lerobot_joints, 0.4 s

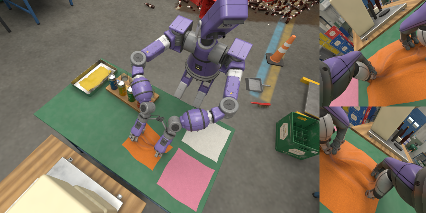R joints 106 24 -105 75 -130 54 -107, 647 -94 18, -1 0 -100, 100 -6 -1, 48, tips 15 15 124, 21 78 125, 4 78 125, -12 79 121. L joints 104 21 -98 70 51 -55 62, 658 58 33, -1 0 -100, -100 5 1, 2, tips 13 -46 124, 22 -56 127, 4 -71 124, -13 -59 122. Torso joints 444. Base. Camera 962 172 1035, -48 -23 -85, -52 85 6
{"right_j1.pos": 106.5, "right_j2.pos": 24.5, "right_j3.pos": -104.7, "right_j4.pos": 74.7, "right_j5.pos": -129.5, "right_j6.pos": 54.2, "right_j7.pos": -107.2, "right_grip.pos": 50, "right_thumb_x.pos": 15.1, "right_thumb_y.pos": 15.2, "right_thumb_z.pos": 124.2, "right_index_x.pos": 21.1, "right_index_y.pos": 78.0, "right_index_z.pos": 125.4, "right_middle_x.pos": 4.5, "right_middle_y.pos": 77.6, "right_middle_z.pos": 125.1, "right_ring_x.pos": -12.5, "right_ring_y.pos": 78.6, "right_ring_z.pos": 121.5, "left_j1.pos": 103.9, "left_j2.pos": 20.8, "left_j3.pos": -97.5, "left_j4.pos": 70.4, "left_j5.pos": 51.3, "left_j6.pos": -54.5, "left_j7.pos": 62.3, "left_grip.pos": 2, "left_thumb_x.pos": 13.1, "left_thumb_y.pos": -46.3, "left_thumb_z.pos": 124.1, "left_index_x.pos": 21.8, "left_index_y.pos": -56.0, "left_index_z.pos": 126.7, "left_middle_x.pos": 4.3, "left_middle_y.pos": -70.8, "left_middle_z.pos": 124.2, "left_ring_x.pos": -12.7, "left_ring_y.pos": -58.5, "left_ring_z.pos": 122.1, "t1.pos": 444.4, "forward.pos": 0.0, "left.pos": 0.0, "turn_left.pos": 0.0}

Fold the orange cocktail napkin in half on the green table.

{"right_j1.pos": 105.8, "right_j2.pos": 23.9, "right_j3.pos": -105.0, "right_j4.pos": 74.5, "right_j5.pos": -131.3, "right_j6.pos": 53.9, "right_j7.pos": -105.8, "right_grip.pos": 50, "right_thumb_x.pos": 15.0, "right_thumb_y.pos": 14.9, "right_thumb_z.pos": 124.3, "right_index_x.pos": 21.3, "right_index_y.pos": 77.8, "right_index_z.pos": 125.4, "right_middle_x.pos": 4.5, "right_middle_y.pos": 77.7, "right_middle_z.pos": 125.1, "right_ring_x.pos": -12.5, "right_ring_y.pos": 78.6, "right_ring_z.pos": 121.4, "left_j1.pos": 103.9, "left_j2.pos": 20.8, "left_j3.pos": -97.6, "left_j4.pos": 70.3, "left_j5.pos": 51.3, "left_j6.pos": -54.5, "left_j7.pos": 62.2, "left_grip.pos": 0, "left_thumb_x.pos": 17.6, "left_thumb_y.pos": -67.0, "left_thumb_z.pos": 115.2, "left_index_x.pos": 20.1, "left_index_y.pos": -39.3, "left_index_z.pos": 120.1, "left_middle_x.pos": 4.3, "left_middle_y.pos": -71.6, "left_middle_z.pos": 124.2, "left_ring_x.pos": -12.7, "left_ring_y.pos": -58.4, "left_ring_z.pos": 122.1, "t1.pos": 444.4, "forward.pos": 0.0, "left.pos": 0.0, "turn_left.pos": 0.0}
